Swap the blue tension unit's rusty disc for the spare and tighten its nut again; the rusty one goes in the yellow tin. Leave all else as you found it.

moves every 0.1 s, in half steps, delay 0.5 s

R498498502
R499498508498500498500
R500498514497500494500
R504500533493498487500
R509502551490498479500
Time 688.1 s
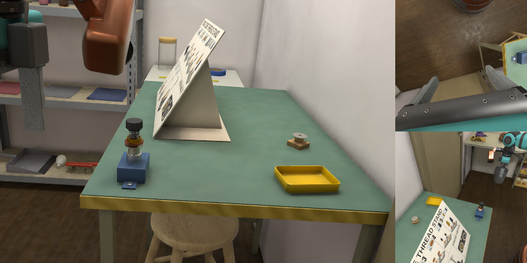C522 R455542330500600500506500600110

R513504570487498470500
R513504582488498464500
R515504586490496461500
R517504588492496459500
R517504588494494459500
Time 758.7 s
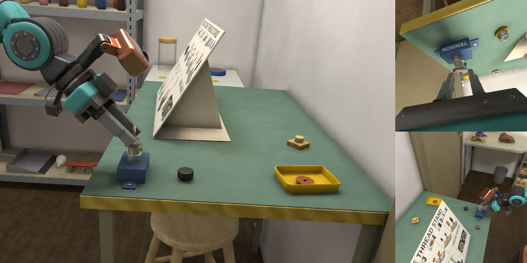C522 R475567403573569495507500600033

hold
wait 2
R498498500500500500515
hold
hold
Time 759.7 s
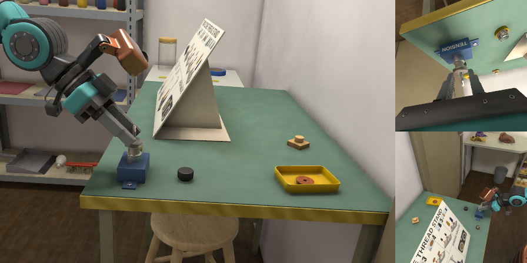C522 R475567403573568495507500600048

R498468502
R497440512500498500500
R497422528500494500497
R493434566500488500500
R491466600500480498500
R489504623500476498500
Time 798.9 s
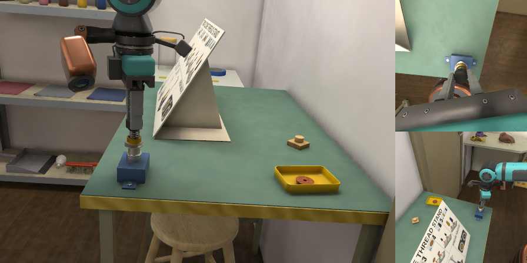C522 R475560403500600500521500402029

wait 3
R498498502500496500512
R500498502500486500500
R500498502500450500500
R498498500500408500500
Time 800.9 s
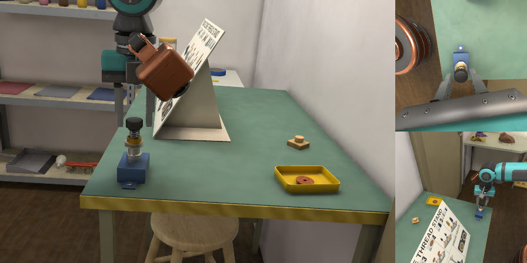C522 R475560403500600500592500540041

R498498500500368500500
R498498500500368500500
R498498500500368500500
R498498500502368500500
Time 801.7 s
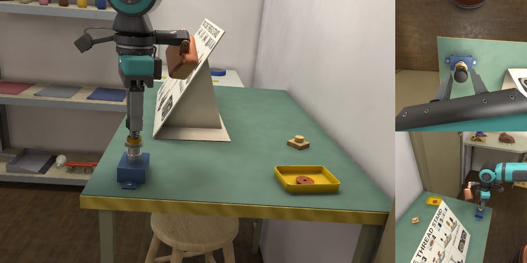C522 R475560403500600500452501588041

R498496500500368500500
R500498502500368500500
R500498502500368502500
R498498500500368502500
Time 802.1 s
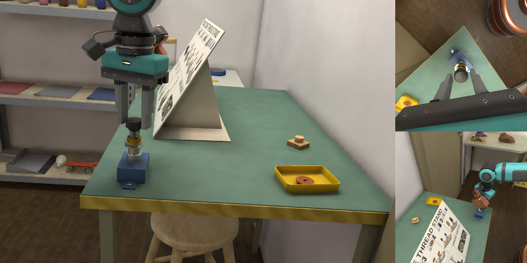C522 R475560403500600500403500523041

R498498500500376500500
R498498500500412500500
R498498500498462500460
R498498500498532500500
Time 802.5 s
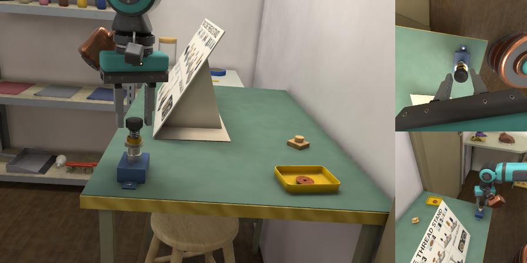C522 R475560403500600500417501444041

R498498500500588500500
R498498502500624500500
R498498502500632500500
R498498502500634500500
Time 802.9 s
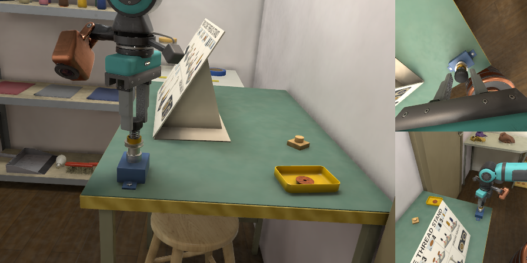C522 R475560403500600500471500404040

R498498502500634500500
R498498502500634500500
R498498502500632500500
R498498502500632500500
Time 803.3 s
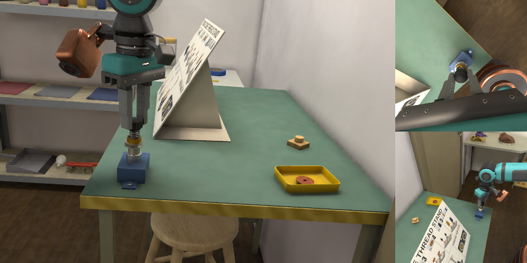C522 R475560403500600500427500432029

R498498502500632500500
R500498502500634500500
R500498502500628500500
R500498502500602500500
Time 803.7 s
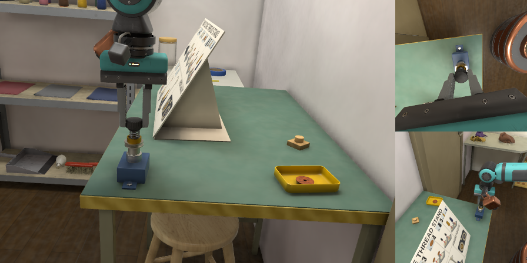C522 R475560403500600500400500509029

R500498502500572500500
R500498502502550500500
R500498502502544500500
R500498502502542500500
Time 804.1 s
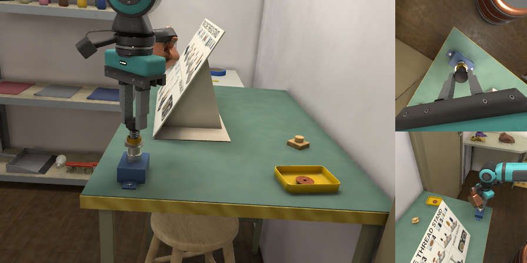C522 R475560403500600500432500573029

R500498502502546500500
R500498502502572500500
R500498502502602500500
R500498502502624500500
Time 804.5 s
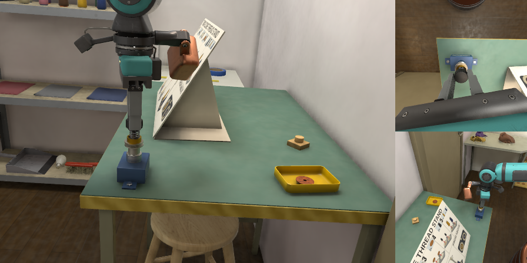C522 R474560403500600500482500598029

R500498502502630498500
R500498502502632498500
R500498500502632498500
R500498500500634498500
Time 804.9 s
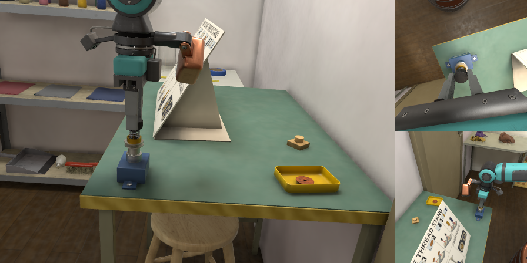C522 R474560403500600499519501598029

R500498500500630498500
R500498500500604498500
R500498500500574498500
R498498500500552498500
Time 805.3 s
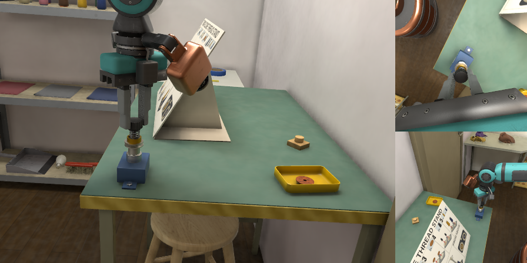C522 R475560403499600499584501554029

R498498500500546498500
R498498500500544498500
R498498500500544498500
R498498500500568498500
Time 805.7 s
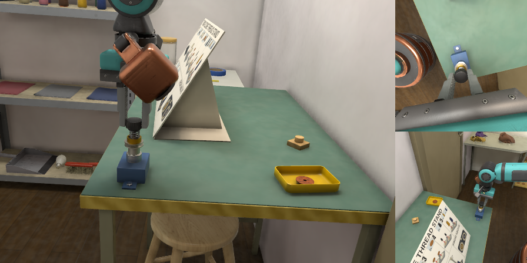C522 R475560403499600500599501483029

R498498500498598498500
R498498500498622498500
R498498500498628498500
R498498500498596498500
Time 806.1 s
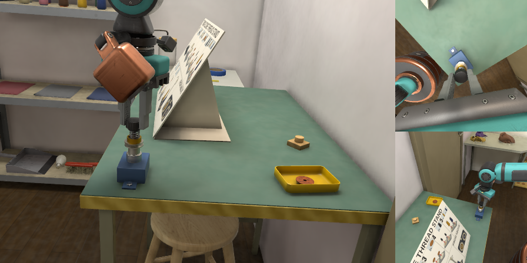C522 R475560403499600500589501455029

hold
R498498500498514500500
hold
hold
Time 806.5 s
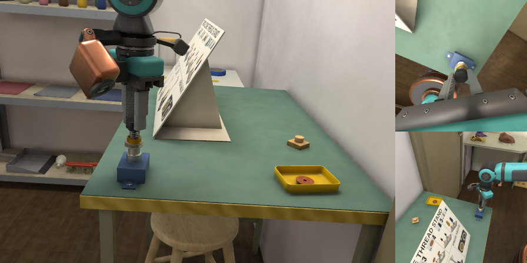C522 R475560403499600501547501412029

R498498500498498500512
R498498500498488500500
R498498502498450498500
R498496502498408498500
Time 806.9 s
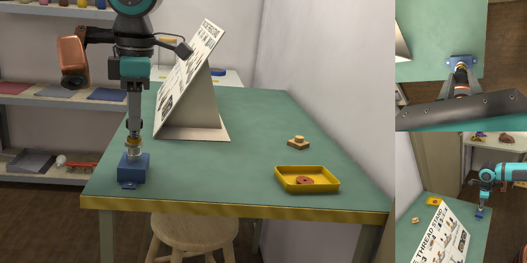C522 R475560403500600501517501401029

R498496500500378500500
R498496500500370500500
R500498500500368500500
R498498500500368498500
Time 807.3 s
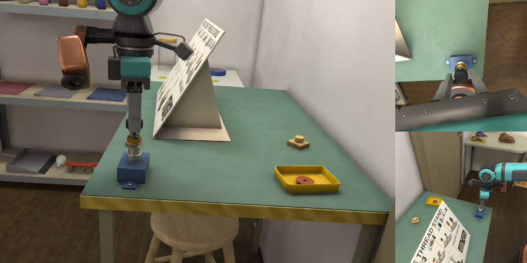C522 R475561403500600500526500403041

R498498500500368498500
R498498500500368498500
R498498500500368498500
R498498500500368500500
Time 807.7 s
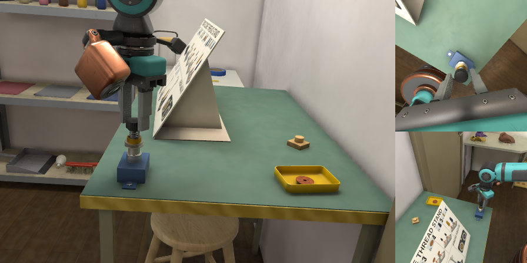C522 R475560403499600500587501450041

R498498500500368500500
R498498500500368500500
R498498500500368498500
R498496500500368498500
